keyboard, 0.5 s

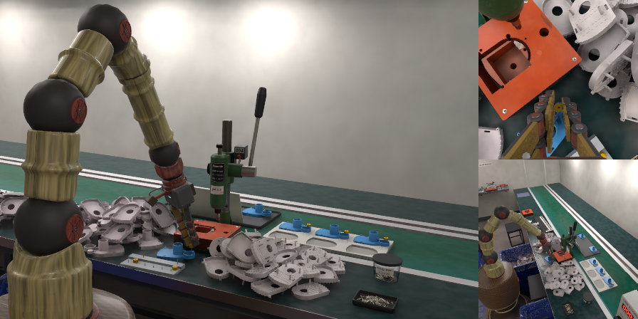R -118 541 1509, 27 95 17, 55 -1 -83, 11. Base. Camera 596, 1 20 98, 100 -3 0

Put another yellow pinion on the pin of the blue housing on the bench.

> f4 x11
